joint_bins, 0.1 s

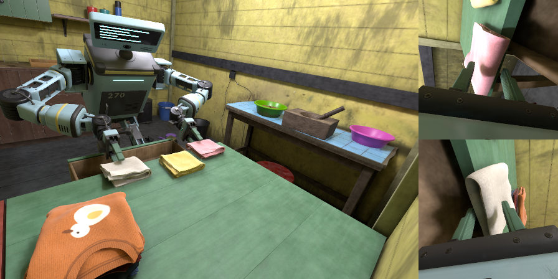R joints 105 48 -88 105 2 -57 -2, 698 -241 792, 94 0 -35, 35 -1 94, 50. L joints 119 29 -106 100 6 -69 12, 695 116 793, 94 0 -35, -35 -1 -94, 50. Torso joints 270. Base. Camera 1351 -446 1203, -66 63 -41, 65 75 12

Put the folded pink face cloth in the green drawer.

128 128 128 128 128 128 128 84 128 128 128 128 128 128 128 83 128 128 128 128
